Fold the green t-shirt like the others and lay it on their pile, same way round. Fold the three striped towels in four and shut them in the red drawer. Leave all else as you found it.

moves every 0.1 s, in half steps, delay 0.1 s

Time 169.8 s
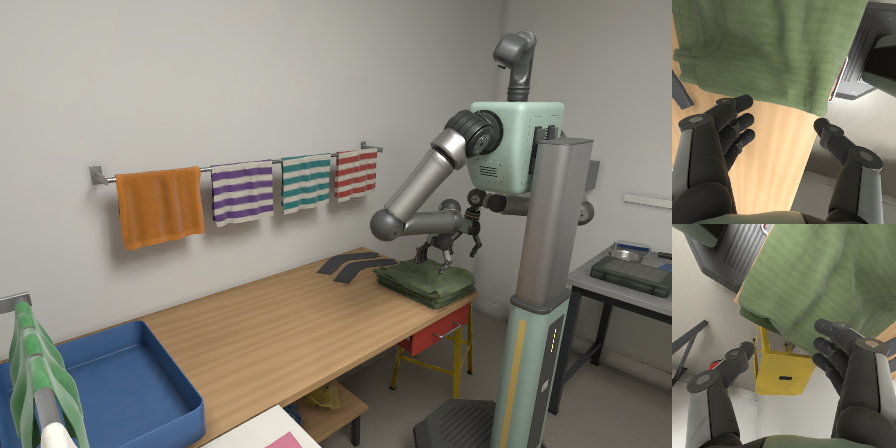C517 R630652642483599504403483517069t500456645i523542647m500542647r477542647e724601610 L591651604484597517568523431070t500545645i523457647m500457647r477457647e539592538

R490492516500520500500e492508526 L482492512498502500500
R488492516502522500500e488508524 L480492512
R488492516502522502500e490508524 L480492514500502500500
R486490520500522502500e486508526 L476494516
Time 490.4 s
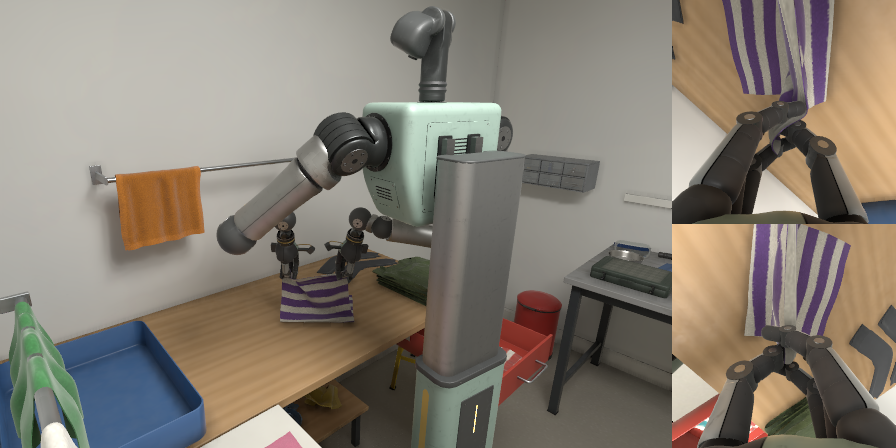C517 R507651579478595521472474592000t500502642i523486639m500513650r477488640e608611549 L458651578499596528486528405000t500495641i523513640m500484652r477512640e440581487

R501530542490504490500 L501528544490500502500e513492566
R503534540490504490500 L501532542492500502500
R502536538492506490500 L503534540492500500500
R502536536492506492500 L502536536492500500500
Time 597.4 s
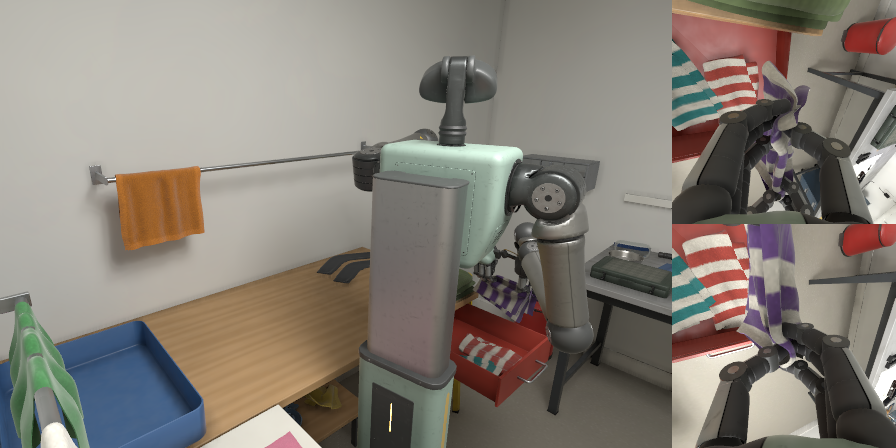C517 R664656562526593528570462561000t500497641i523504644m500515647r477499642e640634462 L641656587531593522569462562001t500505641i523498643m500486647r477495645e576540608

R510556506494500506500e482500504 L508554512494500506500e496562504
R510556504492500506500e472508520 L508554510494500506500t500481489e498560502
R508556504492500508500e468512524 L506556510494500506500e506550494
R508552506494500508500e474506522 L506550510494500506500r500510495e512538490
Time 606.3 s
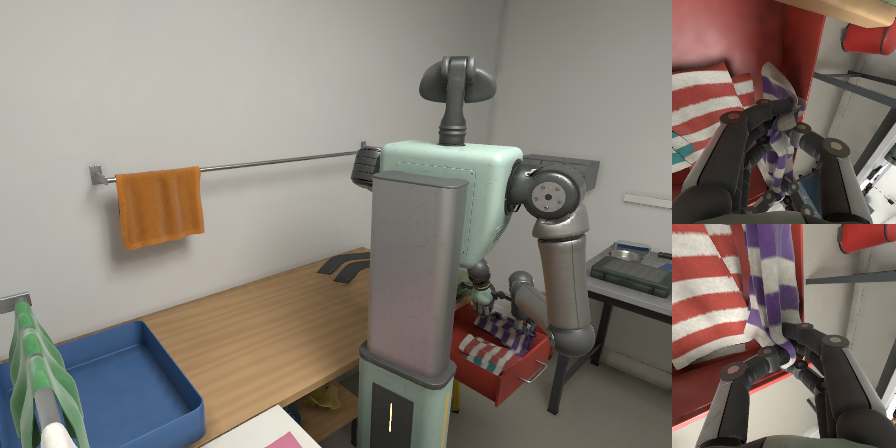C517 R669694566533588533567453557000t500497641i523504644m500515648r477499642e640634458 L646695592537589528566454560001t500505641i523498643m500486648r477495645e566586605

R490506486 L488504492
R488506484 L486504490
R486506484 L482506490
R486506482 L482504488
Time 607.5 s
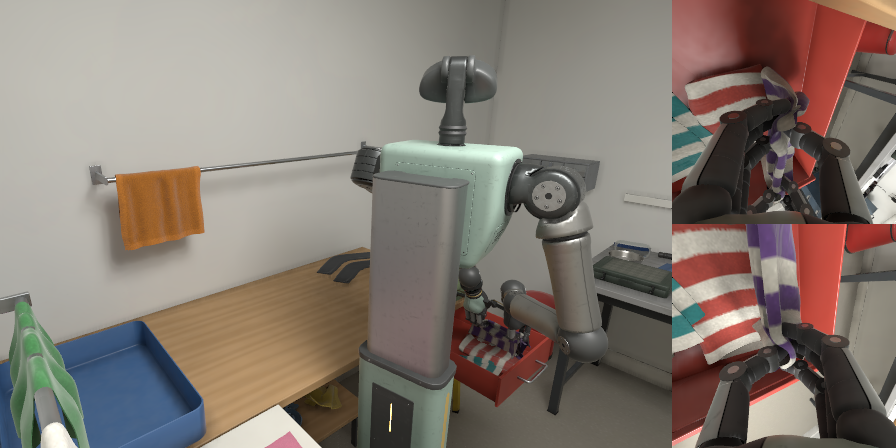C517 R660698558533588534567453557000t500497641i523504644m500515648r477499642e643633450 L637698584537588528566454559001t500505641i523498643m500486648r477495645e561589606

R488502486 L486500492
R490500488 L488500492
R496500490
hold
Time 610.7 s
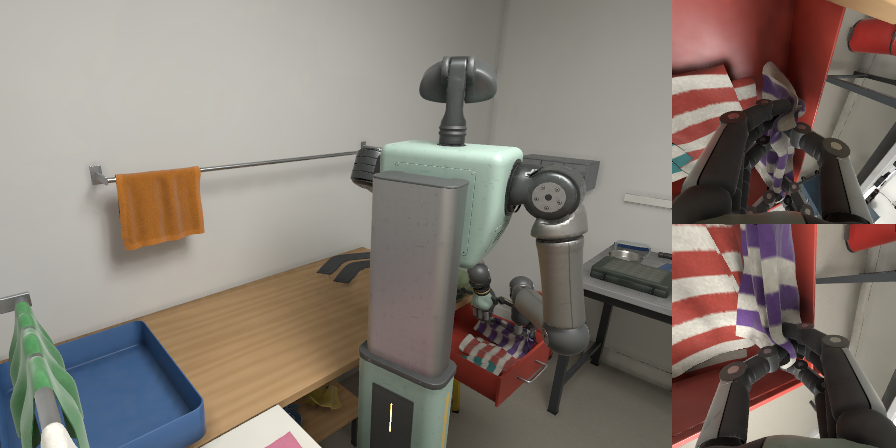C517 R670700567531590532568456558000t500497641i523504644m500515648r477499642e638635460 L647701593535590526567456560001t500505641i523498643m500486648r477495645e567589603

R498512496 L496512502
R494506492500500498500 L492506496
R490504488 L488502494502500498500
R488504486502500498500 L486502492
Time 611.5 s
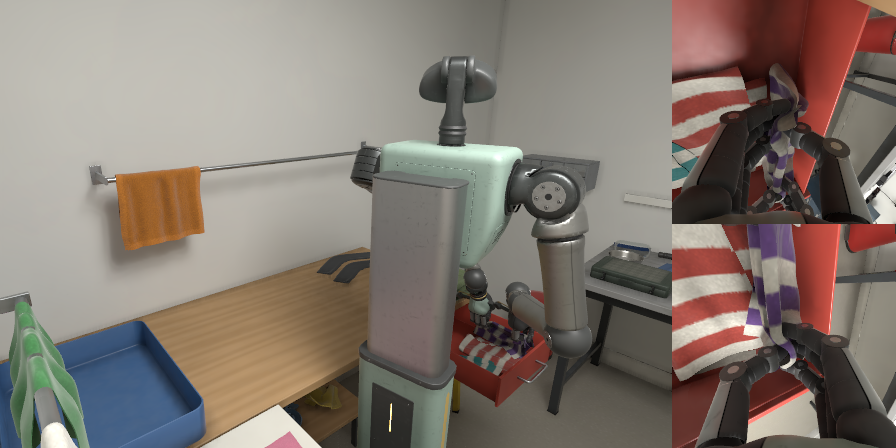C517 R666703564532589533568455558000t500497641i523504644m500515648r477499642e638635457 L644703589536589527566455560001t500505641i523498643m500486648r477495645e566591602

R482502482 L480500488
R482502480 L480500486
R484502480 L480500486
R484500480502500498500 L480500486502500498500
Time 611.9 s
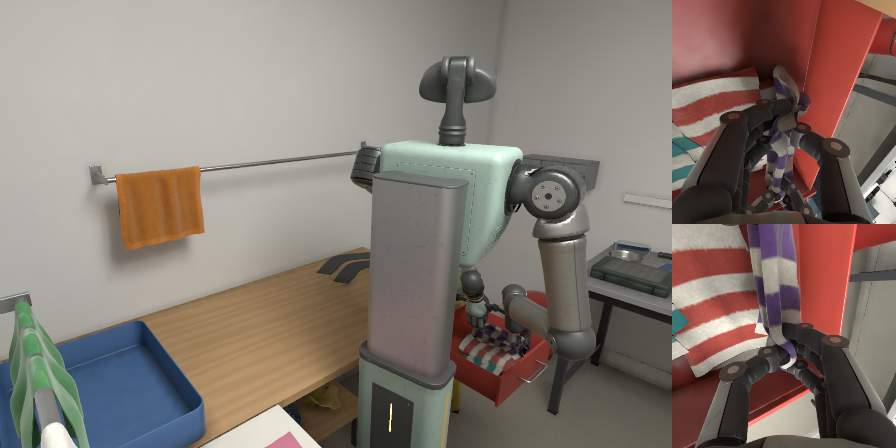C517 R663704561532589532568454557000t500497641i523504644m500515648r477499642e638634454 L640704586537589527566455560001t500505641i523498643m500486648r477495645e564592603

R484500482 L482500488
R484502480 L482500488
R486500482 L482500488
R488500484 L484500490
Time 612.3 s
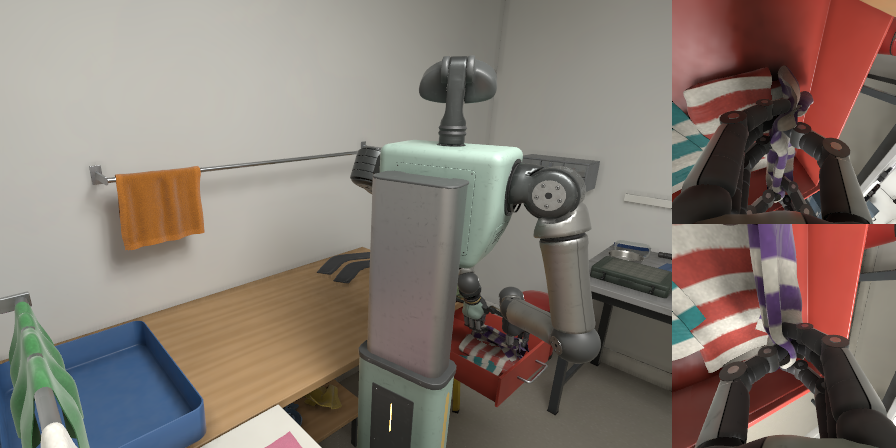C517 R659704558533588534568453557000t500497641i523504644m500515648r477499642e639634451 L637704583537589528565454560001t500505641i523498643m500486648r477495645e562592604

R490500486 L486498492502500500500
R490500488 L488498494
hold
L496500500
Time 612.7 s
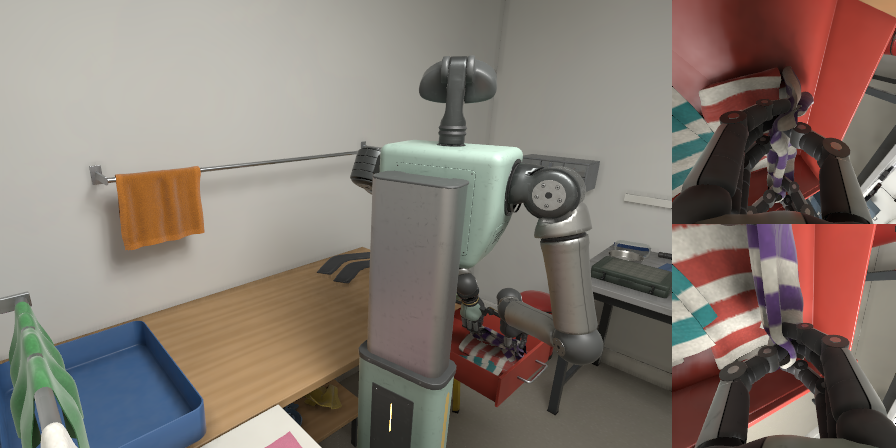C517 R657704556533588534568453557000t500497641i523504644m500515648r477499642e639633449 L634704581537588528566453559001t500505641i523498643m500486648r477495645e561593604

hold
R500500496
hold
hold
hold
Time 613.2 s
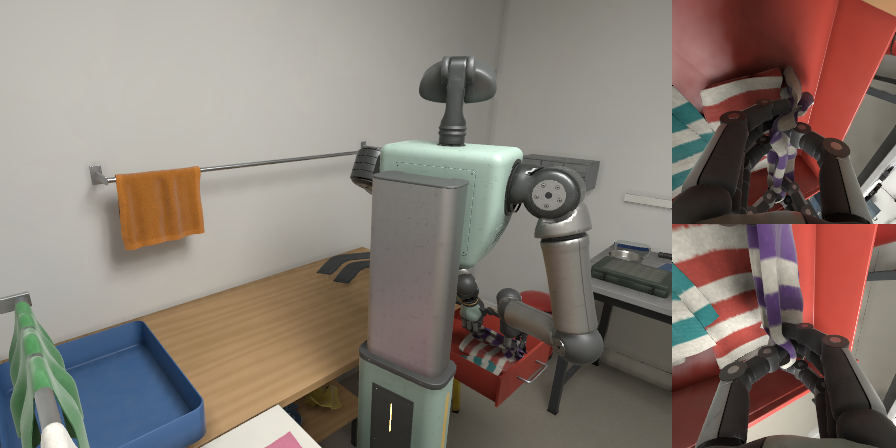C517 R657704556533588533568453557000t500497641i523504644m500515648r477499642e639633449 L634704581537588528566453559001t500505641i523498643m500486648r477495645e561593604

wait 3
R498500494 L494498500
R494500490500500498500 L492498496
R490500486 L488500494
R488500484 L486500492e500498502
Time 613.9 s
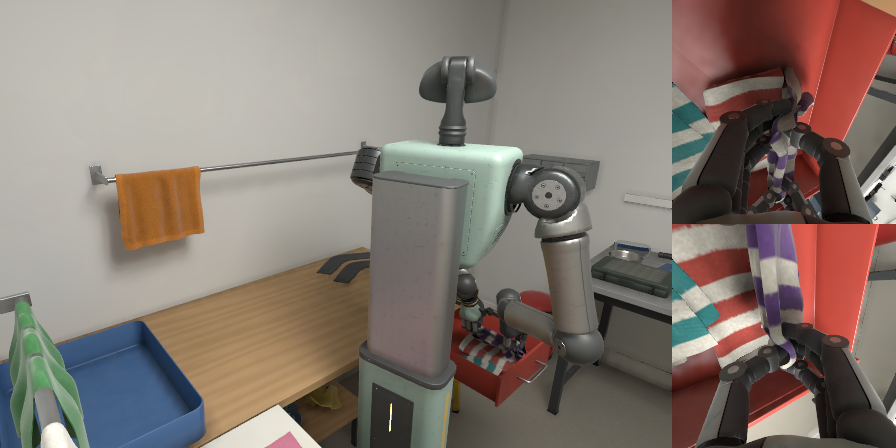C517 R656704555533588534567453557000t500497641i523504644m500515648r477499642e639633449 L633704580537588528566453559001t500505641i523498643m500486648r477495645e561593604

R486500482 L484500490502500498500e500498502
R484502482 L484500490
R484502482500500498500 L484500490
R484500482 L484500490502498498500
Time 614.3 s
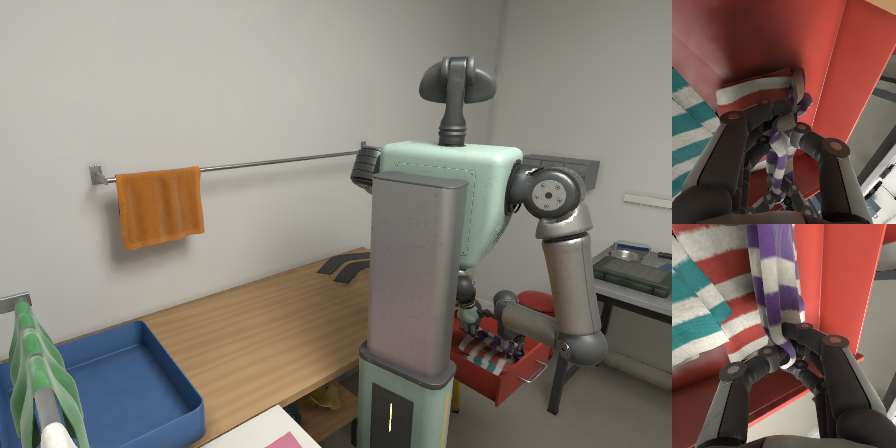C517 R653704552533588534567453557000t500497641i523504644m500515648r477499642e640633447 L631705578538588528565453559001t500505641i523498643m500486648r477495645e560593604

R486500482 L484502492
R486500484 L484502492
R490500486e508496494 L488500492
R492500488500500498500 L490500496
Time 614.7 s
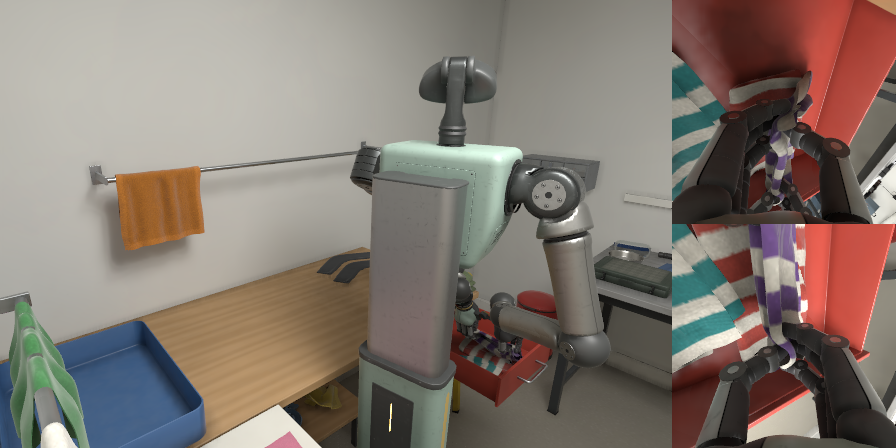C517 R650704549534588534567452557000t500497641i523504644m500515648r477499642e640632445 L628705575538588529565452559001t500505641i523498643m500486648r477495645e559594604

L494500498
R498500494500500500500
hold
hold
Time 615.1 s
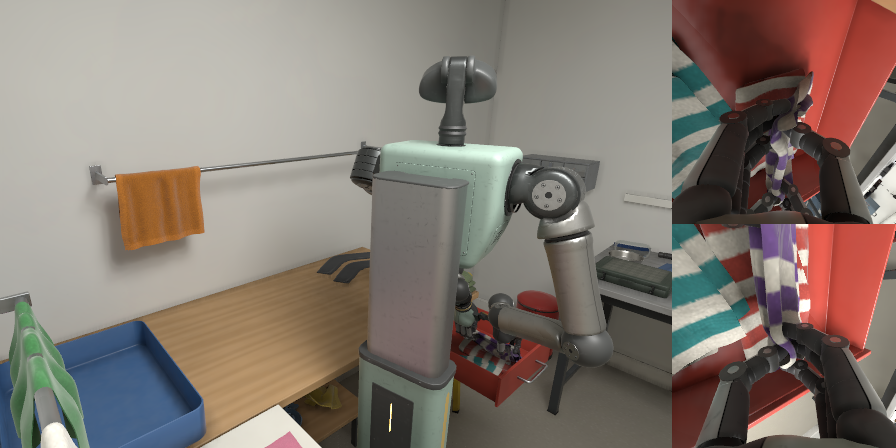C517 R649704548534587534567451557000t500497641i523504644m500515648r477499642e642632445 L627705574539588529565452559001t500505641i523498643m500486648r477495645e559594604

hold
hold
hold
hold
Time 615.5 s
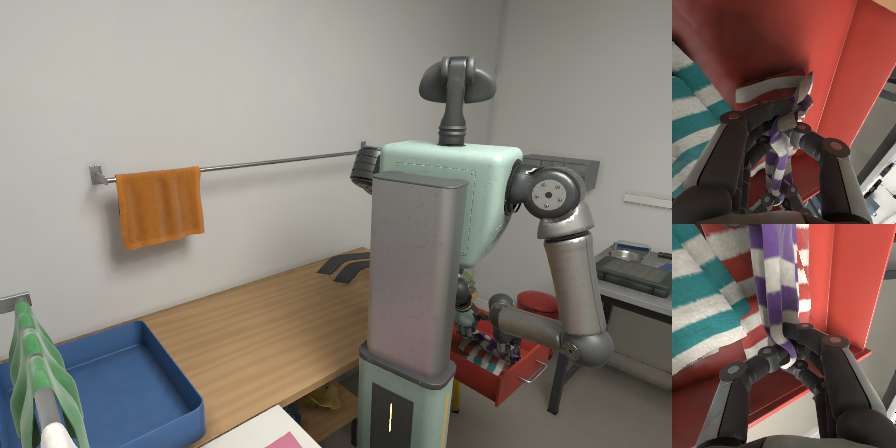C517 R648704548534587534567452557000t500497641i523504644m500515648r477499642e642632445 L627705574539588529565452559001t500505641i523498643m500486648r477495645e559594604

hold
hold
hold
R500502496 L496500502
R498512494502500498500 L492506498504500498500
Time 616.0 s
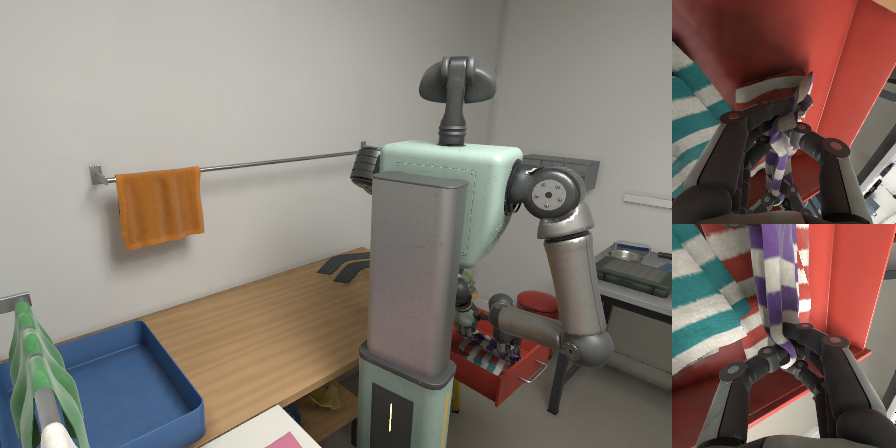C517 R648704548534587534567452557000t500497641i523504644m500515648r477499642e642632445 L627705574539588529565452559001t500505641i523498643m500486648r477495645e559594604

R494522492 L486514494
R490522488502500498500 L484518490
R488518486500500498500 L486516492
R490514488 L488512494
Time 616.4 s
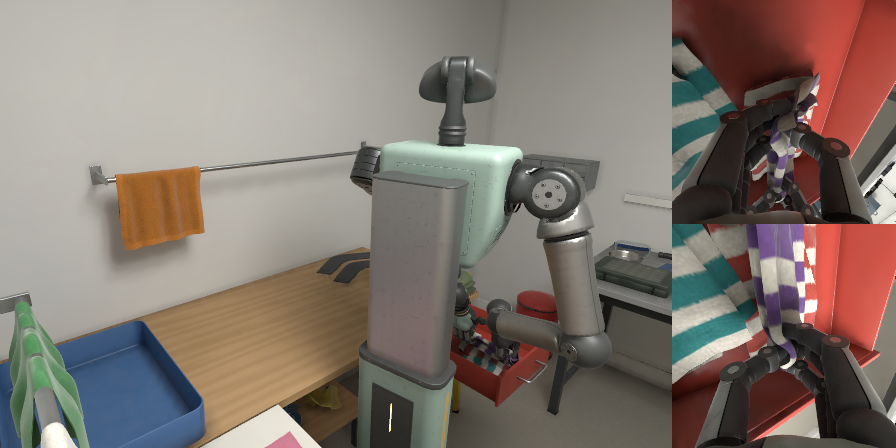C517 R647708547535587536566450556000t500497641i523504644m500515648r477499642e640632444 L624708572539587530564451559001t500505641i523498643m500486648r477495645e559596603

R494508492 L492508496
R498504494
hold
hold
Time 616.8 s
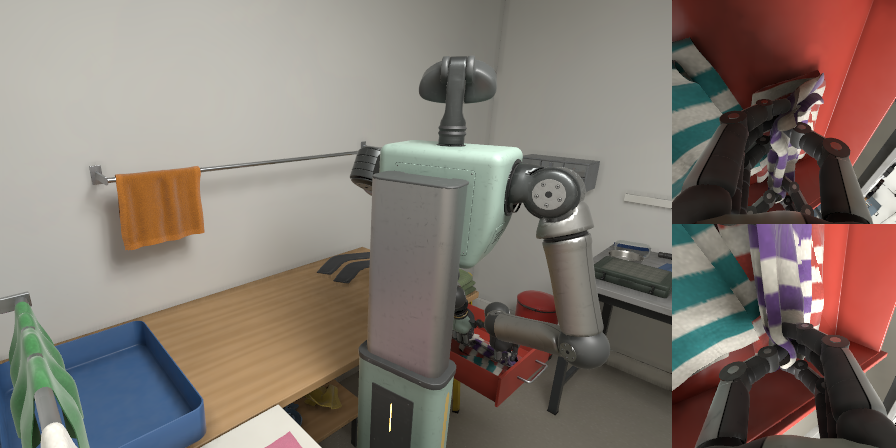C517 R646710546535587535566450556000t500497641i523504644m500515648r477499642e639632444 L623710571539587530564451559001t500505641i523498643m500486648r477495645e559597602

Lt500481489
Rt500510493i500498498m500486494r500503500 Lt500490494i500500499m500513494r500504498
Rt500493501i500510501m500498498r500515503 Lt500506501i500488502m500501498r500491501
Rt500480503i500518502m500507499r500523504 Lt500519503i500480503m500492499r500483502
Rt500478504i500518503m500509499r500522504 Lt500521504i500480503m500491499r500482502
Rt500480503i500513502m500509500r500515502 Lt500518503m500491500
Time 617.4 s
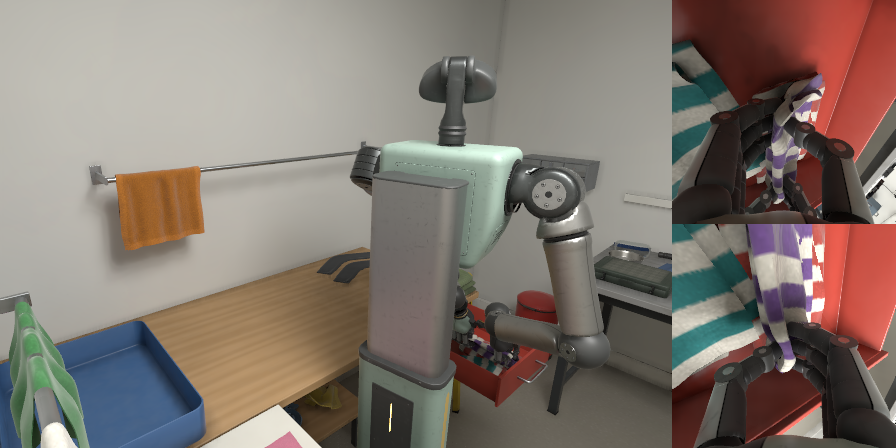C517 R646710546536587535566450556011t500488643i523515645m500517646r477514645e639632444 L623710572539587530564450559012t500513643i523485646m500483646r477485646e559597602

Rt500490501i500506501m500505500r500506501 Lt500509501i500495500r500495500
Rt500497500i500502500m500501500 Li500499500r500499500
R498498498t500499500i500502500m500502500r500501500 Lt500502500i500499500m500499500r500499500
R498494498498500502500t500496500i500505500m500505500r500504500 L498494498498500502500t500505500i500495500m500496500r500495500
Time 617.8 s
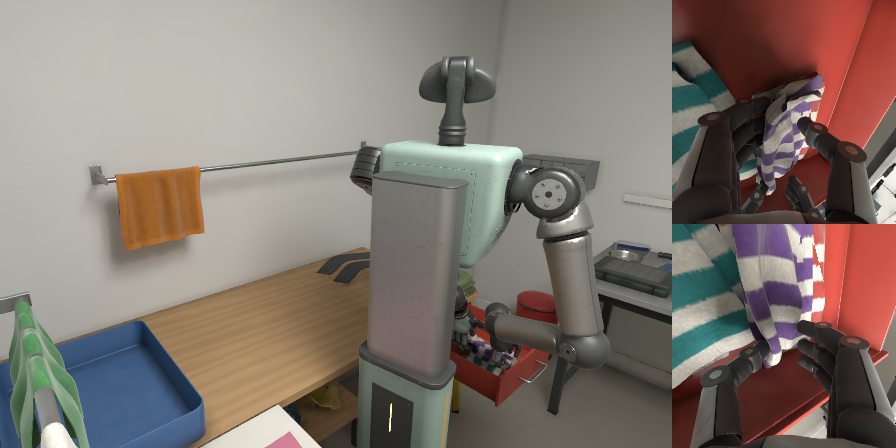C517 R646710546536587535566450556031t500474645i523523647m500523646r477524647e639632444 L623710572539587531564450559031t500525645i523477646m500477646r477477647e559597602

R496490496496500504500t500498500i500502500m500502500r500502500 L496490496496500504500t500502500i500498500m500498500r500498500
R496488496496500506500t500495500i500504500m500504500r500505500 L496488496496500504500t500505500i500495500m500495500r500495500
R496490496496500504500t500498500i500501500m500501500r500502500 L494490498496500504500t500502500i500499500m500498500r500498500
R494492496496500504500t500495500i500505500m500505500r500505500 L496492496496500504500t500505500i500495500m500495500r500495500
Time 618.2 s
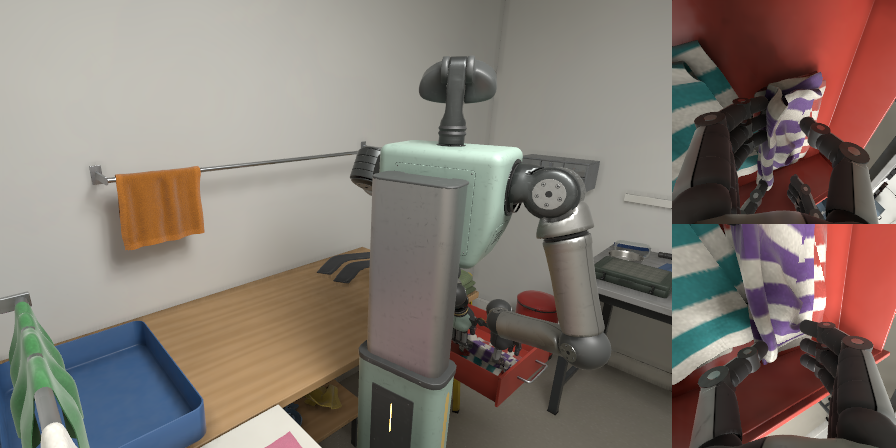C517 R646708545533589533568454557038t500471645i523527647m500527647r477527647e639632443 L622708571537589528566454560038t500529645i523473646m500473647r477473647e558596603

R494494496t500499500i500502500m500502500r500501500 L494494494t500502500i500498500m500498500r500499500
R494496494498500504500t500496500i500505500m500505500r500504500 L494496494498500502500t500504500i500495500m500496500r500496500
R492496494496500504500t500498500i500501500m500501500r500501500 L492496494496500504500t500502500i500499500m500499500r500499500
R490496494t500495500i500504500m500504500r500505500 L492496492496500504500t500505500i500496500m500496500r500495500
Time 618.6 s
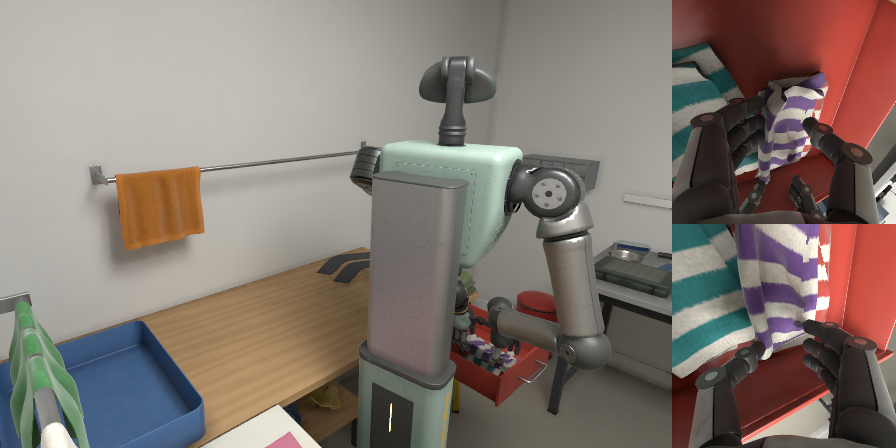C517 R644707544530590531569457558045t500468645i523531647m500531647r477530647e639632442 L621707570535590526567457561045t500532645i523469646m500470647r477470647e557596604

R492496492498500502500t500498500i500501500m500501500r500501500 L490496492496500504500t500502500i500499500m500498500r500498500
R490496490496500504500t500496500i500504500m500504500r500504500 L490496492t500505500i500495500m500495500r500495500
R488494490496500504500t500499500i500501500m500501500r500501500 L490496490498500504500t500501500i500498500m500498500r500499500
R490492490t500495500i500505500m500505500r500505500 L490494490498500504500t500505500i500495500m500496500r500496500
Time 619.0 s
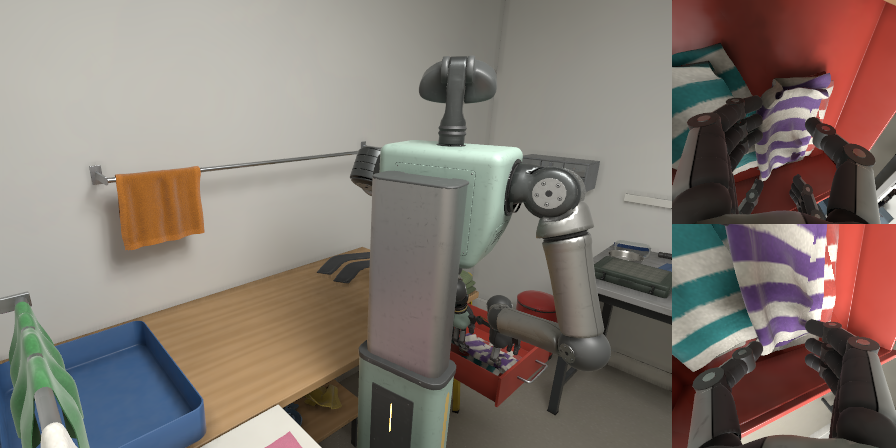C517 R642707542528592528570461560050t500465645i523533647m500533647r477533647e638632442 L619707569532592524568460562051t500535645i523466646m500466647r477466647e556596604

R492490492498500502500t500493500i500507500m500507500r500507500 L490490492496500502500t500507500i500493500m500493500r500493500
R494480494496500504500t500490500i500510500m500510500r500510500 L494480494496500502500t500510500i500491500m500491500r500490500
R496470496496500504500 L496470496498500504500
R500458500496500504500 L498456500498500504500
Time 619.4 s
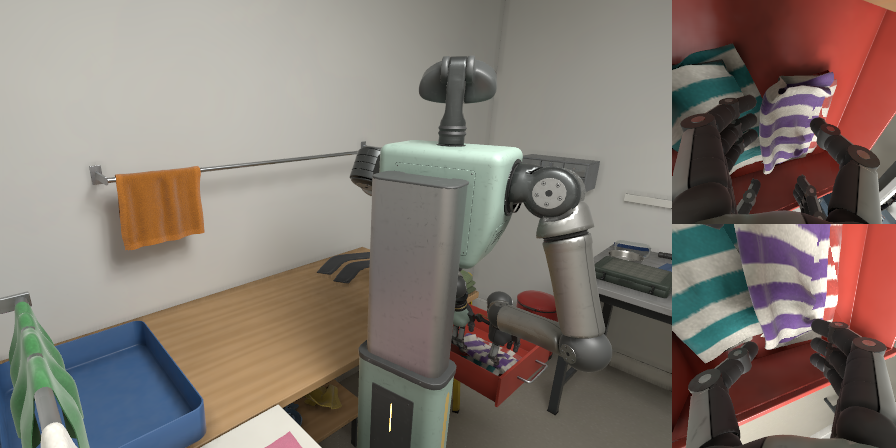C517 R641703541525593526571464560065t500458645i523541647m500541647r477541647e638632441 L618704567530593522569463563065t500542645i523459647m500459647r477459647e554596605

R502446504 L504444504498500504500i500498500m500498500
R506432506498500502500 L508434508496500504500e504470516
R510424510496500504500 L512424510496500504500
R512422512496500504500 L512420510498500504500
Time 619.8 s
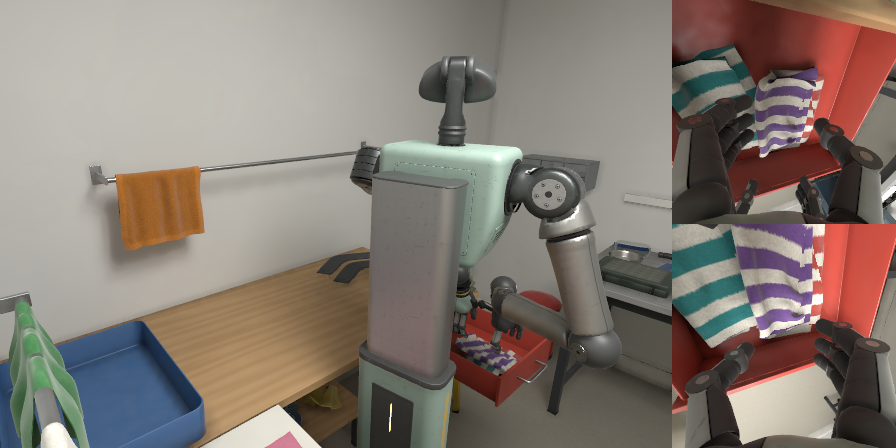C517 R642691542523594525572466561071t500455645i523544647m500544647r477544647e644630442 L619691568527594519570467563071t500545645i523457646m500457647r477456647e554592608

R512422512498500504500 L510422510498500504500
R510432510498500502500 L510434510
R506450508 L508452508
R502472504 L504474502
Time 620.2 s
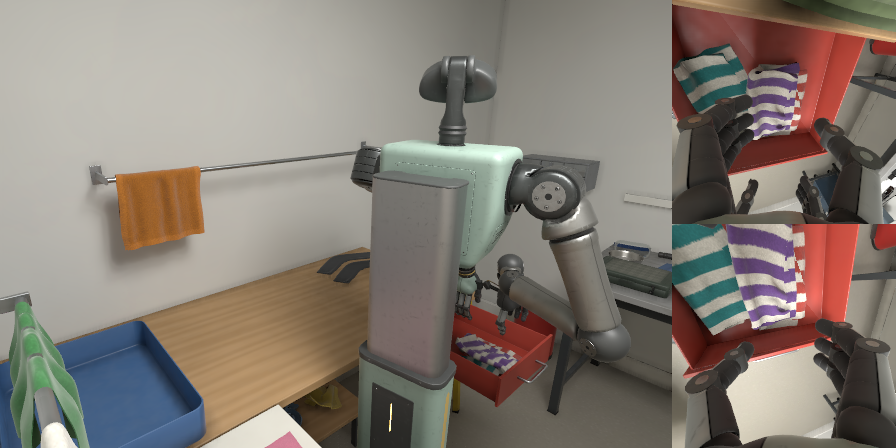C517 R645675544521595523572469562071t500455645i523544647m500544647r477544647e651629446 L622675571526595518571469564071t500545645i523456646m500457647r477456647e556584611

L500490500
L498498498
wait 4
L500500498
hold
